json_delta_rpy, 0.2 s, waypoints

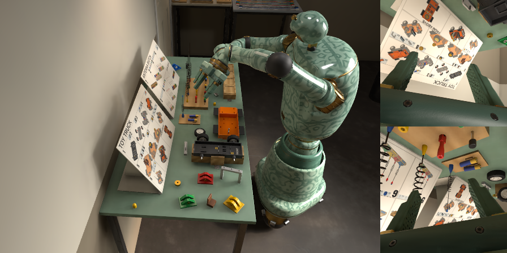R 600 -138 133, 56 48 -68, -80 55 -26, 71. L 613 118 268, 61 36 -71, -50 87 0, 74. Base. Camera 684 1204 1017, -1 -75 -66, -100 2 0

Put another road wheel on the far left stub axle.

{"right": {"position": {"x": 0.8, "y": 0.3, "z": -0.5}, "rotation": {"roll": 0.2, "pitch": -0.2, "yaw": 0.7}}, "left": {"position": {"x": 0.4, "y": 0.0, "z": -99.5}, "rotation": {"roll": -0.6, "pitch": -0.2, "yaw": 0.6}}, "base": {"forward": 0.0, "left": 0.1, "turn_left": 0.0}}
